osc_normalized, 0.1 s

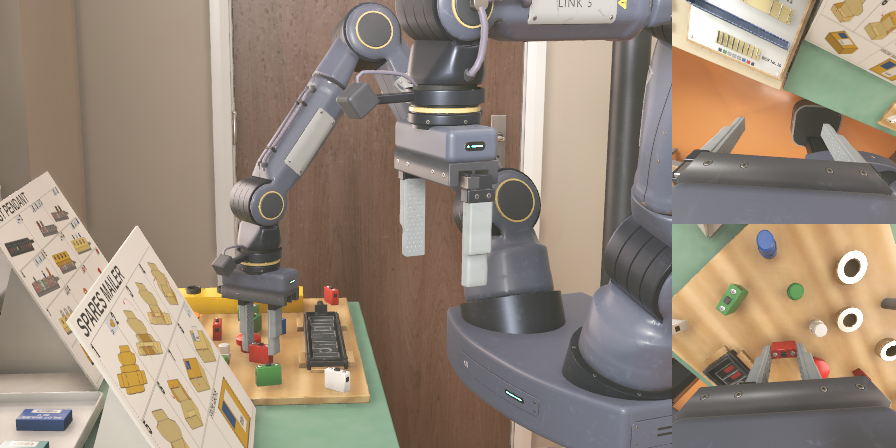R 444 -244 41, 0 0 -100, 68 -74 0, 35. L 449 369 317, 0 0 -100, 0 -100 0, 110. Base. Camera 841 1131 523, -35 -92 -20, -93 36 0

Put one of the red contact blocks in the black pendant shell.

[-0.001, 0.001, 0.013, 0.000, 0.000, 0.000, 1.00, 0.000, 0.000, 0.000, 0.000, 0.000, 0.000, -1.00, 0.000, 0.000, 0.000]
